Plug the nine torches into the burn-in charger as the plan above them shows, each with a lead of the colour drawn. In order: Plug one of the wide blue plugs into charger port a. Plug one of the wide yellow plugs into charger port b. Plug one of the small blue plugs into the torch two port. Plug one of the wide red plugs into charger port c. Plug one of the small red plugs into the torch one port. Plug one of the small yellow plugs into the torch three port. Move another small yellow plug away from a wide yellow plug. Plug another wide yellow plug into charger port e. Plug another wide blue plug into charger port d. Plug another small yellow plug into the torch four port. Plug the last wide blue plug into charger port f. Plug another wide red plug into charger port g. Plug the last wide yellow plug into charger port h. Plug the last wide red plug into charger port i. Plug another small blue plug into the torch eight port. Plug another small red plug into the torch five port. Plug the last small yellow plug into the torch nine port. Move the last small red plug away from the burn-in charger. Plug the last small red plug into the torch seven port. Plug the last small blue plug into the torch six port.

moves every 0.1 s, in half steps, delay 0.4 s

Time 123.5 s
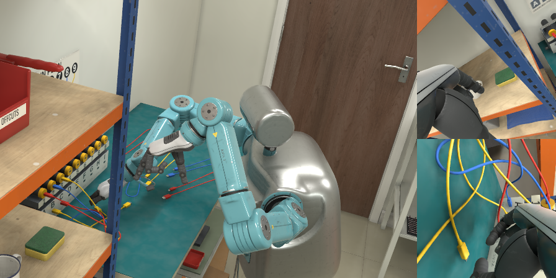C528 R445782653456583535437500422013t517527606i518567608m507543574e508719719 L496684543500600500600500507072t515512623i516395624m506456574e549690506

R499528497501510498500
R501530498
R500526500500504500500
R500522500
R500514500
R500508500
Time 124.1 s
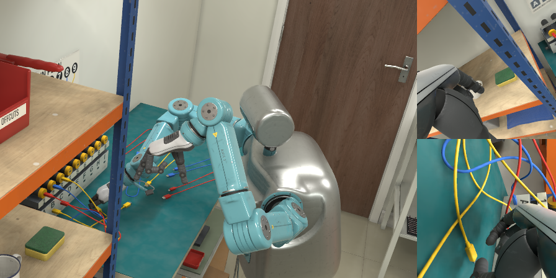C528 R445786653457583536435500424013t517527606i518567608m507543574e507722717 L496684543500600500600500507072t515512623i516395624m506456574e549690506

hold
hold
Rt500503500i500497500
Rt500505500i500495500
hold
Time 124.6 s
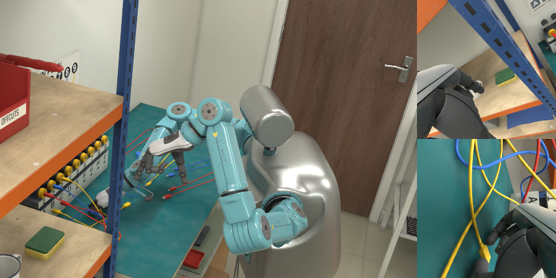C528 R445792653459583538433500426013t517527606i518566608m507543574e507725716 L496684543500600500600500507072t515512623i516395624m506456574e549690506

Ri501495500
Ri501495500
Rt501502500i501495500
Rt500502500i500495500
Rt500503500i500495500
Rt500502499i500498499
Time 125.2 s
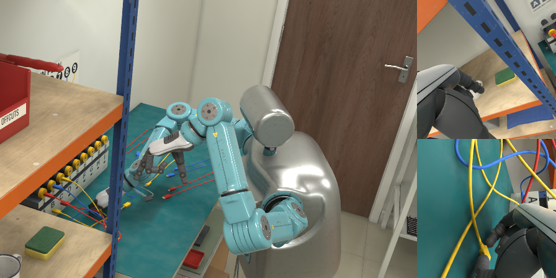C528 R445792653459583538433500426006t517532606i518561608m507543574e507725716 L496684543500600500600500507072t515512623i516395624m506456574e549690506

Rt501510494i502491494m500500498
Rt502517490i503485490m500500497
Rt502517490i503484489m500500497
Rt502515492i503485491m500500497
Rt502517491i502484490m500500497
